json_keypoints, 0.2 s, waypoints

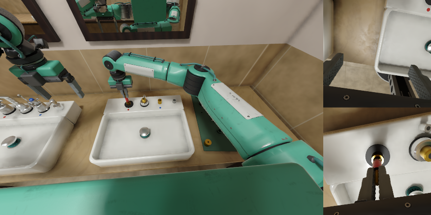R 605 173 182, -3 0 -100, 0 -100 0, 7. L 446 334 351, 0 0 -100, 0 -100 0, 110. Base. Camera 132 -3 629, 63 -5 -77, -8 -100 0
{"right": {"points": [608.3, 172.5, 302.3, 605.3, 186.0, 182.4, 605.3, 159.3, 182.3]}, "left": {"points": [446.3, 333.2, 470.5, 446.0, 268.7, 350.2, 446.1, 398.7, 350.8]}, "base": [0.0, 0.0, 0.000]}

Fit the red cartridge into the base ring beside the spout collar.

{"right": {"points": [608.2, 171.6, 301.2, 605.2, 182.1, 181.3, 605.2, 161.6, 181.2]}, "left": {"points": [446.2, 332.9, 470.6, 445.9, 268.6, 350.2, 446.0, 398.6, 350.9]}, "base": [0.1, 0.1, 0.000]}
